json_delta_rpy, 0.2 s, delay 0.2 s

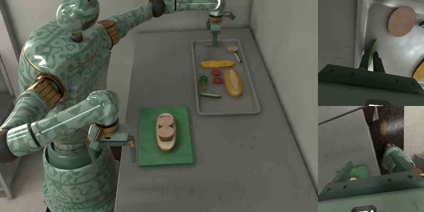R 454 -362 958, 0 0 -100, -95 -31 0, 110. L 515 643 841, -1 0 -100, 29 -96 0, 13. Base. Camera 918 -1048 1774, -32 73 -61, 93 36 -6

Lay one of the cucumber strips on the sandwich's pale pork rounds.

{"left": {"position": {"x": 0.5, "y": -0.2, "z": 14.9}, "grip": 0.11}}
